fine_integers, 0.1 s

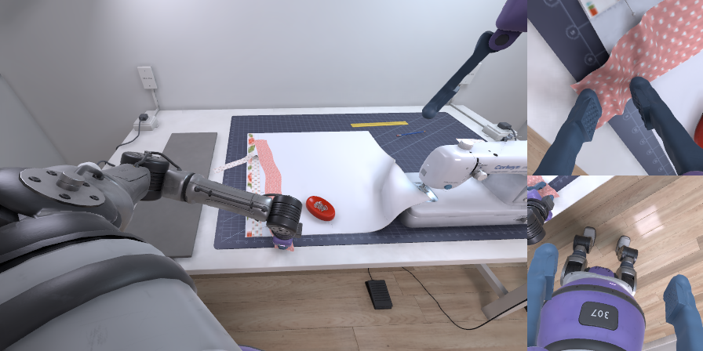R 444 26 487, 0 0 -100, 0 -100 0, 100. L 424 272 23, 30 18 -94, 79 50 35, 30. Camera 101 56 613, 55 51 -67, 68 -73 0
44356,2606,48720,-31412,10,-11,10000,42350,27227,2328,14202,25622,4535,2962

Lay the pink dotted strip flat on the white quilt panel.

44416,2643,48702,-31416,10,-1,10000,42144,27154,3329,14258,25676,4586,6959
